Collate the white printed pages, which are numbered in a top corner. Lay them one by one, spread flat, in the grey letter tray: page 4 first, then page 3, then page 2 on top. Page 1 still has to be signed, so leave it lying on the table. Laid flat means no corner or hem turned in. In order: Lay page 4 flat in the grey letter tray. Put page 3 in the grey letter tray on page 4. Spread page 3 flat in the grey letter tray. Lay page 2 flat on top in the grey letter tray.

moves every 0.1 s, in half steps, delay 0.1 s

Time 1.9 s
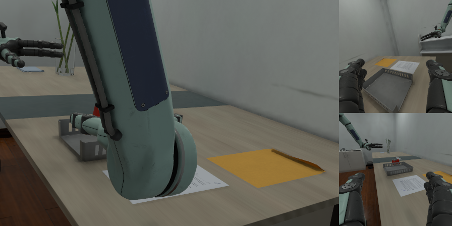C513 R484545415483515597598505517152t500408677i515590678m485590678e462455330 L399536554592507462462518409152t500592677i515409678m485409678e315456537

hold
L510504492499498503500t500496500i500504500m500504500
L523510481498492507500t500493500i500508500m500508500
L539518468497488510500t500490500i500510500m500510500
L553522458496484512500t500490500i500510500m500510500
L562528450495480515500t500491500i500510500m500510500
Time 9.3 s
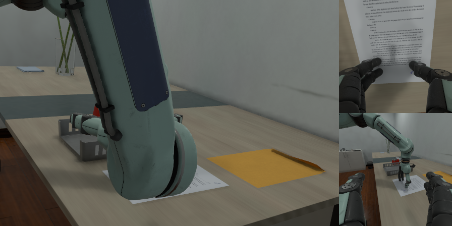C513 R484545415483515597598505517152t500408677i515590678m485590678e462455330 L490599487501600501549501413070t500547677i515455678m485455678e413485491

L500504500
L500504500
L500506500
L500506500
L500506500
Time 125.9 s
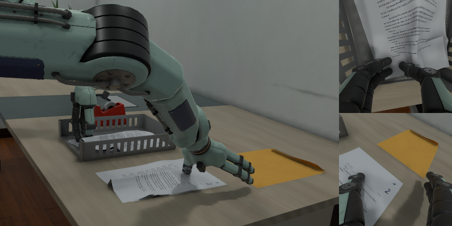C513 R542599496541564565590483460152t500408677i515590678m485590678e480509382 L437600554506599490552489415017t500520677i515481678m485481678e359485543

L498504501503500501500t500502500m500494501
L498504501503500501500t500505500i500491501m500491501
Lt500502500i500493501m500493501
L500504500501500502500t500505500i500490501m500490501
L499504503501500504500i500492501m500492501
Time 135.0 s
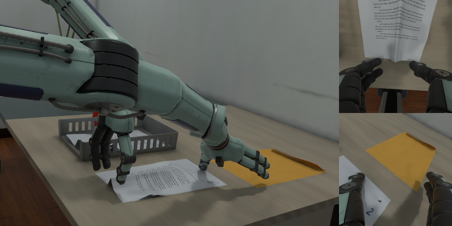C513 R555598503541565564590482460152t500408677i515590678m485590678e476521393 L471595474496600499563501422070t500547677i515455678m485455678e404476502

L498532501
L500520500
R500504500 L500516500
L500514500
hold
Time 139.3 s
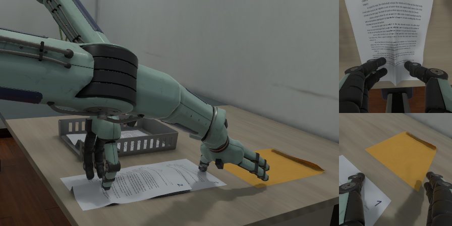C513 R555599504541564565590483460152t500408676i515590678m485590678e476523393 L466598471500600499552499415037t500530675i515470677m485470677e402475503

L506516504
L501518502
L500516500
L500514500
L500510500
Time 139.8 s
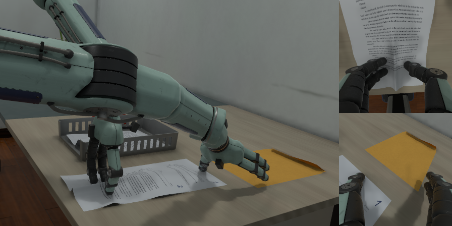C513 R555599504541564565590483460152t500408677i515590678m485590678e476523393 L467601471500600499552499415042t500533677i515468678m485468678e404478503

hold
hold
hold
hold
hold
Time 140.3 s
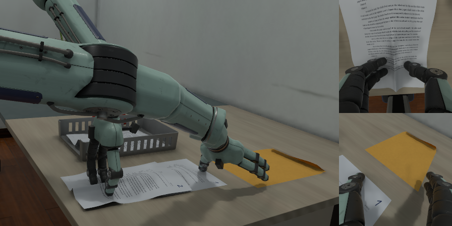C513 R555599504541564565590483460152t500408677i515590678m485590678e475523393 L467602471500600499552499415042t500533677i515468678m485468678e404478503

hold
Rt500501501 Li500499500
hold
Lt500496500i500503500m500503500
Rt500501500 Lt500495500i500507500m500507500
Lt500495500i500510500m500510500
Lt500495500i500504500m500504500
Lt500495500i500504500m500504500
Lt500499500i500499500m500500501
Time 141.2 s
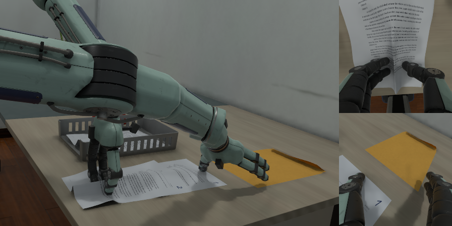C513 R555599504541564565590483460152t500408677i515590678m485590678e476523393 L467602471500600499552499415029t500527677i515476678m485476678e404478503

Lt500490497i500508498m500508498
Lt500480492i500516495m500516495
Lt500475489i500520493m500520492
Lt500485494i500513496m500513496
Lt500497500i500504500m500504500
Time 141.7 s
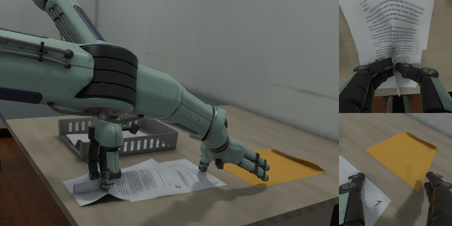C513 R555599504541564565590483460152t500408677i515590678m485590678e476523393 L467602471500600499552499415000t500508670i515491673m485491673e404478503

Lt500502503i500499502m500500502
Lt500504503i500498502m500499502
Lt500504503i500497502m500498502
Lt500504502i500497502
Lt500503502i500497502m500498501
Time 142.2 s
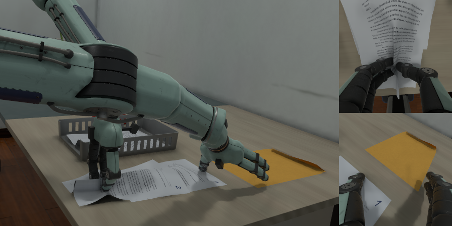C513 R555599504541564565590483460152t500408677i515590678m485590678e476523393 L467602471500600499552499415002t500513674i515489676m485489677e404478503

Lt500503502i500497502m500498501
hold
Lt500502501
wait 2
Rt500501500 L500500500t500501500i500499501
Rt500501500 L500496500t500495498i500503500m500504499
Rt500501500 L500494500t500488495i500508497m500510496
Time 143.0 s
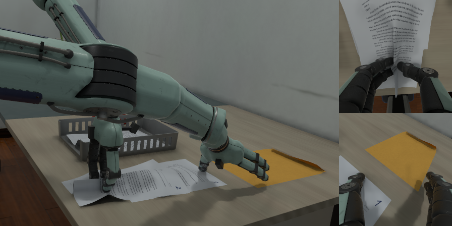C513 R555599504541564565590483460152t500408676i515590678m485590678e476523393 L467602471500600499552499415005t500515676i515488677m485487677e404478503

Rt500500501 L500494500t500484493i500512495m500513495
L500494500i500509496
L500492500t500492497i500506498m500506498
L500492500t500495498i500504499m500505499
Rt500500499 L500492500t500497499i500503500m500503499
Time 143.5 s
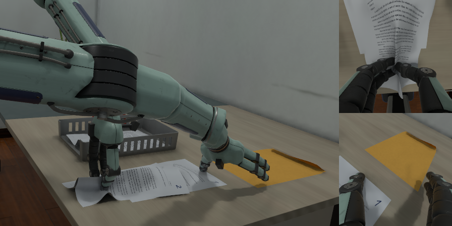C513 R555599503541564565590483460152t500408677i515590678m485590678e476523393 L467600471500600499552499415000t500509674i515493676m485492676e403477503

L500486500t500498500i500501500m500502500
L500476500t500500501m500501500
L497466499503500497500t500501501i500499501m500500501
Rt500501500 L496458500504500494500
L494446502506500489500t500501501m500499501
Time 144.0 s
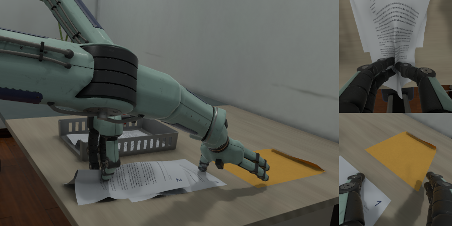C513 R555599504541564565590483460152t500408676i515590678m485590678e476523393 L466594471502600500552499414000t500510675i515492677m485492677e402473503

L495440504509500486500
L494444502509500486500t500501500
Rt500501501 L494454502510500487500t500501500
L496474501
L500492500501500497500
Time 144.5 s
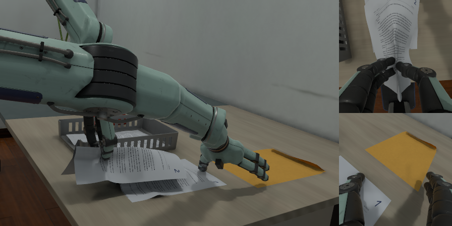C513 R555599504541564565590483460152t500408676i515590678m485590678e475523393 L465580472514599508552500414000t500512676i515491677m485491678e394458500

L501500502
Li500499500
L500500500
hold
hold
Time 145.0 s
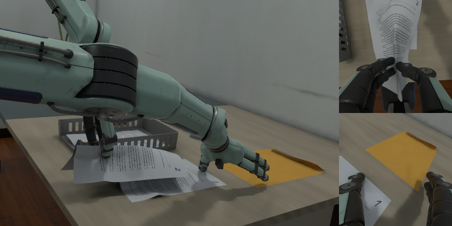C513 R555599503541564565590483460152t500408677i515590678m485590678e476523393 L465580472515599508552499414000t500512676i515490677m485491678e394456500

hold
hold
hold
hold
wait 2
R500492500 L502482510503500497500
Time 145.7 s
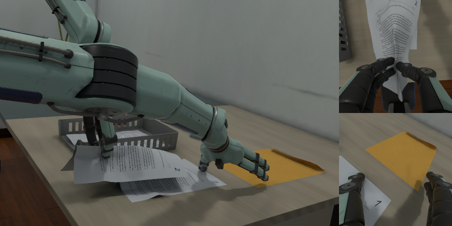C513 R555599503541564565590483460152t500408677i515590678m485590678e476523393 L465580472515599508552499414000t500512676i515490677m485491678e394456500

R500480500 L501460519504500494500
R501468497 L497438527505500492500
R502466493t500499500 L496428534506500489500
R499466487 L498422544506500489500
R500462483 L497426555506500489500
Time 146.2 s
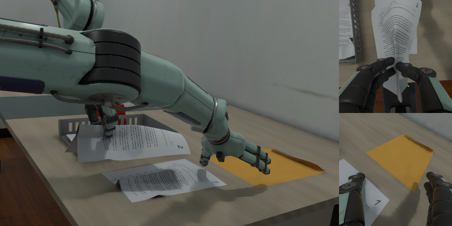C513 R555593502542564564590482460152t500408677i515590678m485590678e477517391 L465566479522597513552499414000t500512676i515490677m485491678e386448500

R500456472 L495442571505500492500
R498450460 L493460582504500494500
R498446451 L493474593503498497500
R496444450 L492480595503498497500
R494444446 L490484596503498497500
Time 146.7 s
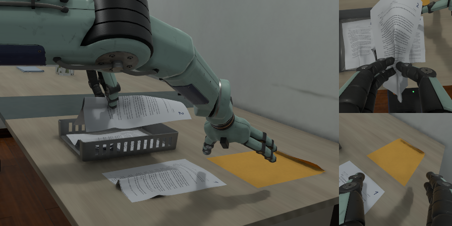C513 R555580493542564564590481460152t500407677i515590678m485590678e480503382 L464554500528595517552500415000t500512676i515490677m485491678e373441507

R489448444e501430446 L492484595503500497500e463506538
R480454443 L491484593503500497500e464508540
R473460442 L490486596503498497500e466508534
R465466438e486428452 L490490596503498497500e471512530
R463468437e487444439 L492498595e474518532
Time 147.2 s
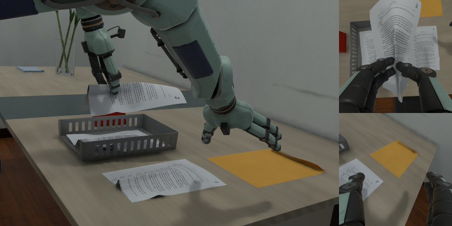C513 R549567476542564564590481460152t500407677i515590678m485590678e478479366 L462549529531593519553500415000t500512676i515490677m485491678e362443518

R464470439e490460429 L492508595501500497500e481524533
R464470439e489468427 L493516593
R465470443e484464436 L493518586
R467474448e482464447 L492518578
R473478457 L493514565
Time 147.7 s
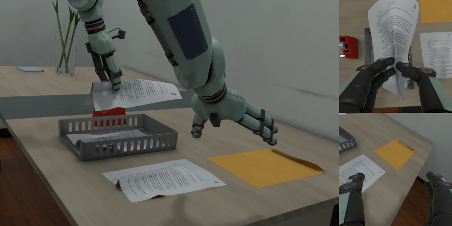C513 R541558460542564564590481460152t500407677i515590678m485590678e474469348 L460553553531593519553500415000t500512676i515490677m485491678e358451527

R481484467 L495512547
R489492483 L499506524
L501502508
hold
hold
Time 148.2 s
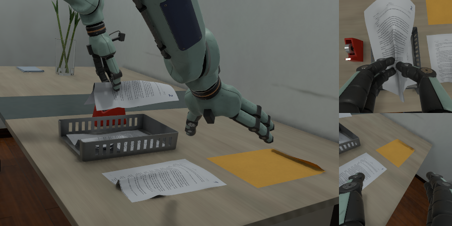C513 R538556456542564564590482460152t500407677i515590678m485590678e472466344 L459555559532593519553500415000t500512676i515490677m485491678e357454530

R500498500
hold
L499498498
hold
hold
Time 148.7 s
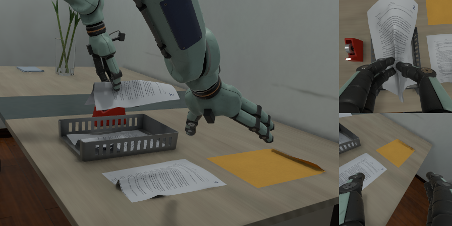C513 R538556456542564564590482460152t500407677i515590678m485590678e472466344 L459554559532593520553500415000t500512676i515490677m485491678e357454529

hold
L494518496499500503500
L487536490497500503500
L483552485495500504500
L481558484496500506500
L482562481497500508500
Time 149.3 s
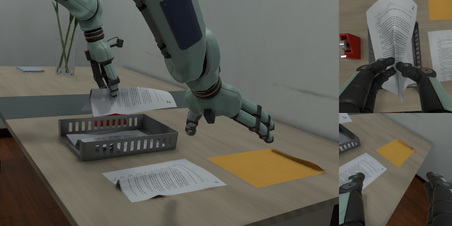C513 R538556456542564564590482460152t500407677i515590678m485590678e472466344 L456563557529594517553499415000t500512676i515490677m485491678e359457531

L485560484497500508500
L487554490496500506500
R500500500 L488552492496500506500
L491550493495500508500
L493548494495500508500
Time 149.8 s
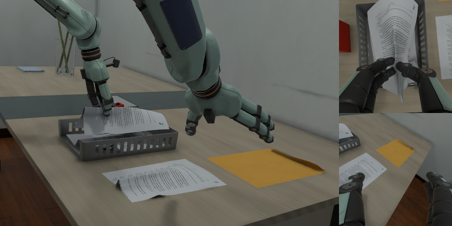C513 R538556456542564564590482460152t500407677i515590678m485590678e472466344 L453578553523596514553500415000t500512676i515490677m485491678e363464533

L495544498495500508500
L495538498495500508500
L497534499495500508500
L499532498493500509500
L497530499494500511500
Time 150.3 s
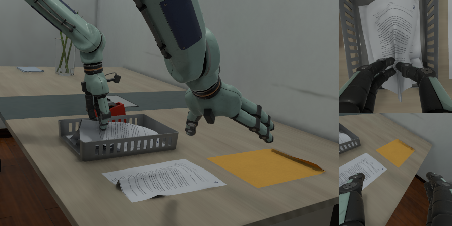C513 R538556456542564564590482460152t500407677i515590678m485590678e472466344 L451588552516598509553499415000t500512676i515490677m485491678e367471535

L497528499495500510500
L499526498495500508500
L499524498495500508500
L500514500
hold
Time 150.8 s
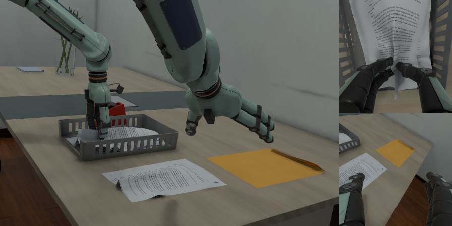C513 R538556456542564564590482460152t500407677i515590678m485590678e472466344 L451596552507600504553499415000t500512676i515490677m485491678e372480536

L500500500
hold
hold
hold
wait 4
L500500500498500501500t500503501i500498501m500497501
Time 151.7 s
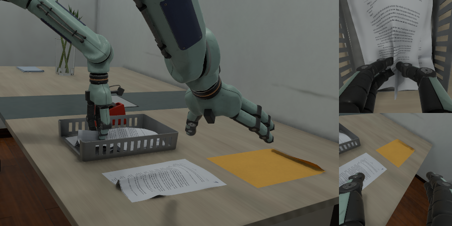C513 R538556456542564564590482460152t500407677i515590678m485590678e472466344 L451596552506600503553500415000t500512676i515490677m485491678e372480536

L500502500499500503500t500513501i500487501m500486501
Lt500523501i500476501m500476500
L500502500499500503500t500523500i500476500m500477500
Lt500519500i500483500m500483500
L500502500t500513499m500491500
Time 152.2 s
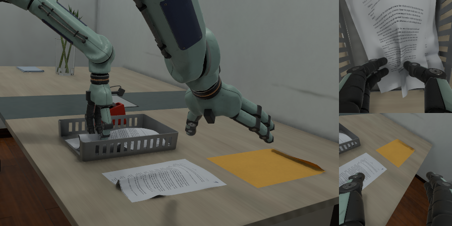C513 R538556456542564564590482460152t500407677i515590678m485590678e472466344 L451597552504600502553500415045t500535677i515467678m485468678e373481536

L500502500499500503500t500509499
hold
L502502499t500501500
L502502499498500501500
Lt500498501
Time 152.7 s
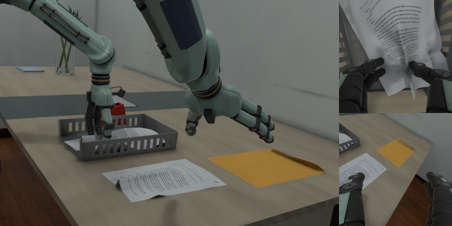C513 R538556456542564564590482460152t500407677i515590678m485590678e472466344 L451597552503600501553499415060t500545676i515462678m485462678e374483535

L500502500499500503500t500497501
Lt500497501
L500502500499500503500t500497500
Lt500497500
L500502500t500497500
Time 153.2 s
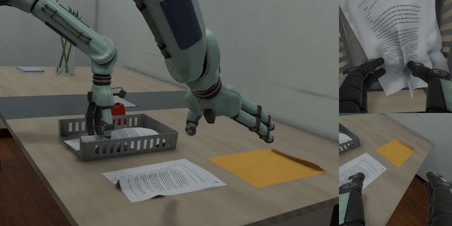C513 R538556456542564564590482460152t500407677i515590678m485590678e472466344 L451598552501600500553499415057t500541677i515462678m485462678e375484535

L500502500499502503500
hold
hold
hold
hold
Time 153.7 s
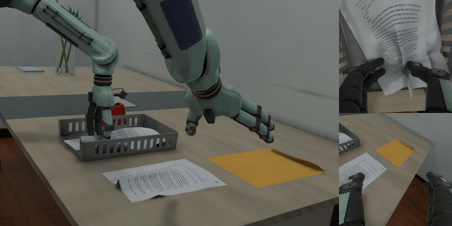C513 R538556456542564564590482460152t500407677i515590678m485590678e472466344 L451598552500600499552500415054t500539677i515462678m485462678e375485535

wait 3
L497502497500488500500
L493504494500476500500t500501500
L491502493500470500500
L492502495497472499500
L495506498493484494500
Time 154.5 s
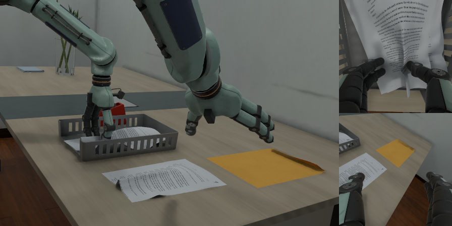C513 R538556456542564564590482460152t500407677i515590678m485590678e472466344 L450598551500600499564499423055t500539677i515462678m485462678e375483535

L496512501491496493500
L498512501493500494500
L500512500t500500499
hold
hold
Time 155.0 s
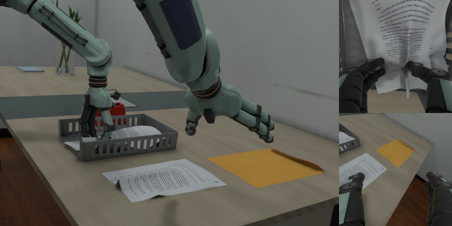C513 R538556456542564564590482460152t500407677i515590678m485590678e472466344 L449600551505600495569493428055t500540676i515462678m485462678e372484537

L499508503500502500500
L498506507500506500500
L498506511500510500500t500500501
L496506517499512498500i500499500
L495506519497516499500
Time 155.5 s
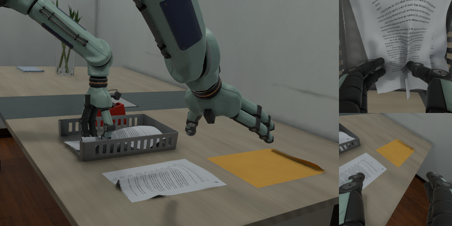C513 R538556455542564564590482460152t500407677i515590678m485590678e472466344 L449600552504600495567493426055t500540676i515463678m485462678e372485537

L495506521498516501500m500499500
L496506523500516500500t500499500
L497506520500516500500m500498500
L498506516500514500500i500497501
L499506509500510500500
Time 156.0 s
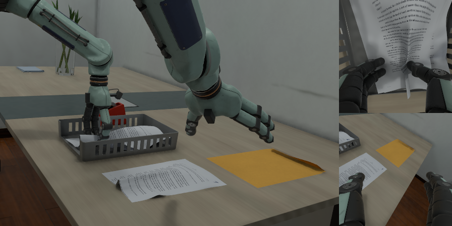C513 R538556456542564564590482460152t500407677i515590678m485590678e472466344 L448600557504600494555493417055t500540677i515463678m485463678e371489539

L500506504500506500500
Lt500498500i500497501m500498501
hold
Li500497501
hold
Li500497501
Lt500501500i500495501m500497501
L500508500501500502500t500502500i500494501m500495501
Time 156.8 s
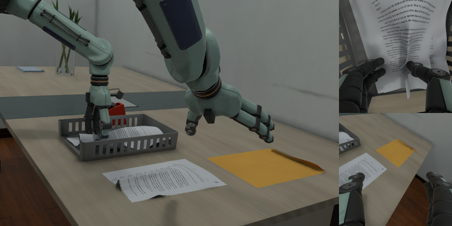C513 R538556456542564564590482460152t500407677i515590678m485590678e472466344 L449600558503600494552493415055t500539677i515462678m485462678e371490539

L500508500503500501500i500495501m500496501
L501508497503502503500t500505500i500491501m500492500
L501508497503502503500t500503500i500494501m500495500
L501508497503500501500t500506500i500490500m500492500
L499508498503500501500i500493500m500495500
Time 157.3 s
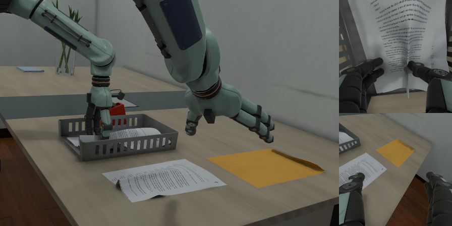C513 R538556456542564564590482460152t500407677i515590678m485590678e472466344 L449600557502600497552496414062t500542677i515459678m485458678e372489538

L499508498503500501500t500508500i500489500m500492500
L499508498503500501500t500506500i500492500m500494500
L499506498501500502500t500508500i500489500m500491500
L499506498t500507500
L501506497t500509500i500489500m500491500
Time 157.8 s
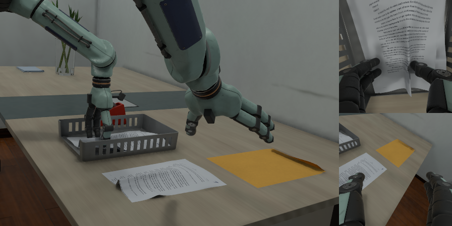C513 R538556456542564564590482460152t500407677i515590678m485590678e472466344 L450601556501600499552499415082t500552676i515448678m485448678e374488537

L501506497t500507500m500493500
L501506497t500509500i500490500m500491500
L499506498t500507500i500491500m500493500
L499506498t500507499i500491500m500493500
L499504498m500496500
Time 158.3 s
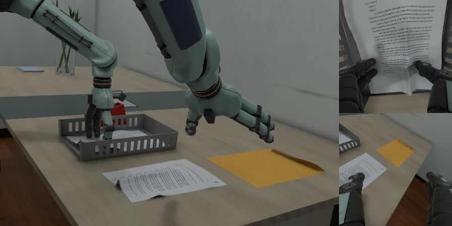C513 R538556456542564564590482460152t500407677i515590678m485590678e472466344 L450601555500600499552499415101t500562676i515439678m485439678e374488537

Lt500495501i500502501m500503501
Lt500485501i500511501m500511501
Lt500476499i500519500m500519500
L499506498t500470496i500525498m500525498
Lt500480497i500518499m500518499
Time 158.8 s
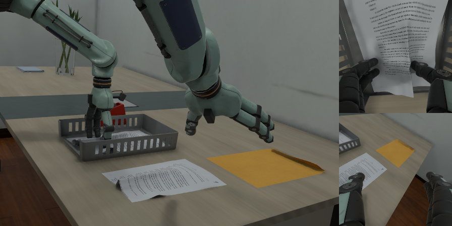C513 R538556456542564564590482460152t500407677i515590678m485590678e472466344 L450601555500600499552499415075t500546676i515449678m485449678e374488536

Lt500484497i500518498m500517498
Lt500492500
Lt500497501i500510499m500506500
Li500507500
Lt500500501i500505500
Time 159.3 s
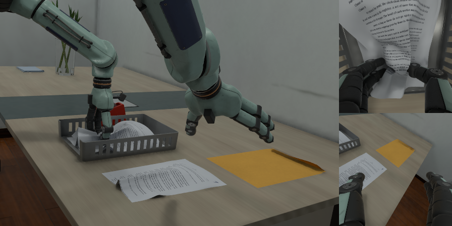C513 R538556456542564564590482460152t500407677i515590678m485590678e472466344 L450601555501600499552499415042t500530674i515464677m485468677e374488537

Lt500501501m500500501
Lt500501501i500503500m500499501
Lt500501501
Lt500501501
Li500503500m500499500
hold
Li500502500m500498500
L500502500501500502500
L500500500503500503500t500501500
